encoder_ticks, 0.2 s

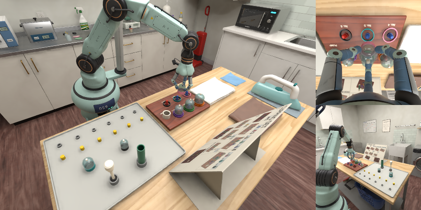R joints -42 25 84 -8 64 -16, 396 350 123, 0 -1 -100, 50 87 -1, 38, tips 0 -27 145, 23 13 145, -23 13 145. Torso joints 204. Base. Camera 872 -198 588, -60 47 -65, 60 80 4
1574,2328,3003,1959,2782,1871,38,0,-27,145,23,13,145,-23,13,145,204,0,0,2048

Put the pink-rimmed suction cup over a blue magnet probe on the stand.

1523,2375,2945,1957,2796,1919,23,0,-13,139,5,3,137,-4,2,136,204,0,0,2048
